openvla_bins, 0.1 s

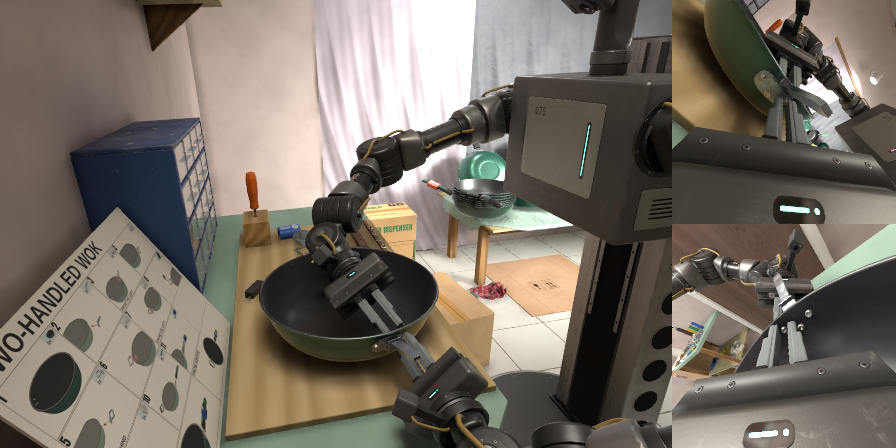R 86 158 642, 48 55 -69, -80 60 -7, 12. L 107 182 619, -30 -41 86, 67 -73 -12, 7. Base. Camera 475, -5 -93 -36

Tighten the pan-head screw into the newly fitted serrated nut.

128 128 128 109 107 156 28 128 128 128 128 128 128 0 128 128 128
